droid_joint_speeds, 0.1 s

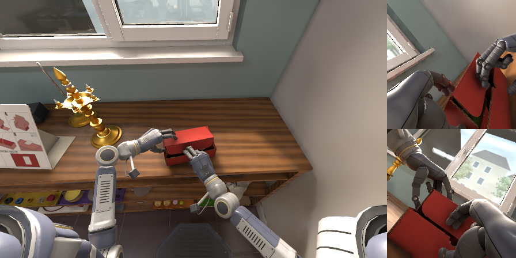R joints -57 -22 14 102 47 17 -41, 415 20 73, 71 43 -56, 47 29 83, 42, tips 15 18 124, 23 75 126, 7 75 125, -10 40 66, -22 39 59. L joints 84 7 -73 105 72 -69 -64, 463 110 107, 37 -47 -80, -50 63 -60, 61, tips 14 -9 124, 24 -85 126, 6 -85 126, -10 -41 66, -21 -39 60. Torso joints 595. Base. Head 0 50. Camera 107 0 632, 64 0 -77, 0 -100 0

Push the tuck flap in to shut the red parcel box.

[0.04, -0.01, -0.04, -0.02, -0.10, 0.03, 0.09, 0.56, 0.000, 0.000, 0.000, 0.000, 0.000, 0.000, 0.000, 0.000, 0.000, 0.000, 0.000, 0.000, 0.000, 0.000, 0.000, -0.33, 0.42, -0.04, 0.02, -0.05, 0.14, 0.27, 0.25, 0.000, 0.000, 0.000, 0.000, 0.000, 0.000, 0.000, 0.000, 0.000, 0.000, 0.000, 0.000, 0.000, 0.000, 0.000, 0.001, 0.000, 0.000, 0.00, 0.00, 0.00]
